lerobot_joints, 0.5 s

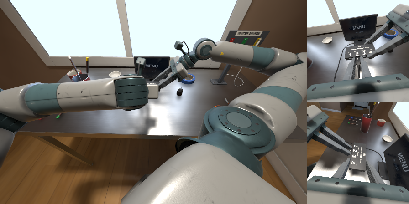R joints 80 105 -68 139 -70 51 -13, 418 -362 109, 51 52 -69, 72 -70 0, 60. L joints 91 -12 -82 121 -135 93 85, 421 -289 110, 55 -55 -64, -70 -71 1, 19. Torso joints 556. Camera 112 -59 432, 50 -47 -72, -69 -73 0
{"right_j1.pos": 80.2, "right_j2.pos": 104.5, "right_j3.pos": -68.1, "right_j4.pos": 139.1, "right_j5.pos": -69.6, "right_j6.pos": 50.5, "right_j7.pos": -13.1, "right_grip.pos": 47, "left_j1.pos": 91.5, "left_j2.pos": -11.8, "left_j3.pos": -81.7, "left_j4.pos": 121.1, "left_j5.pos": -135.4, "left_j6.pos": 92.5, "left_j7.pos": 84.8, "left_grip.pos": 15, "t1.pos": 556.2}

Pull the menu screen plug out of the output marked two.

{"right_j1.pos": 80.2, "right_j2.pos": 104.7, "right_j3.pos": -68.1, "right_j4.pos": 139.1, "right_j5.pos": -69.5, "right_j6.pos": 50.4, "right_j7.pos": -13.3, "right_grip.pos": 39, "left_j1.pos": 92.0, "left_j2.pos": -12.6, "left_j3.pos": -81.1, "left_j4.pos": 122.4, "left_j5.pos": -133.7, "left_j6.pos": 95.9, "left_j7.pos": 87.0, "left_grip.pos": 0, "t1.pos": 556.3}
